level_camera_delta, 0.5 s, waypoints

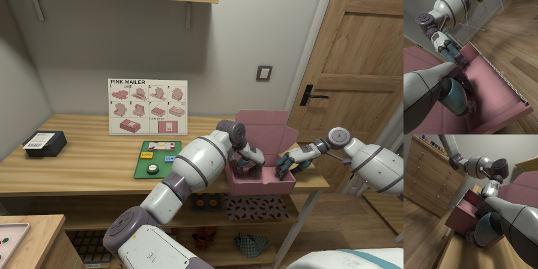R 398 615 622, -29 96 -2, -95 -29 -8, 4, tips 21 48 151, 29 72 154, 5 72 153. L 235 623 637, -4 98 18, -100 -3 -7, 25, tips 21 -35 153, 30 -81 154, 5 -81 155. Base. Camera 649, 3 56 83, 100 -6 0

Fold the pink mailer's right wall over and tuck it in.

R497503500503500465496t503525489i500484494m501493497 L501503500500500500503t500499499i500494502m500500500 B500500500
